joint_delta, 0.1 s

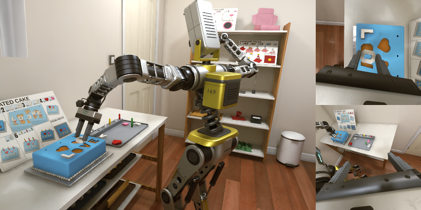R joints 96 93 -45 117 -43 85 -13, 303 -279 486, 40 67 -62, 83 -55 -5, 110. L joints 44 109 -69 113 -113 75 121, 233 596 143, -12 45 -89, 97 26 0, 43. Torso joints 422. Base. Camera -621 931 527, 71 -65 -26, -67 -74 4

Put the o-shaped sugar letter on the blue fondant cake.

L493482491439519505529490 B500500500
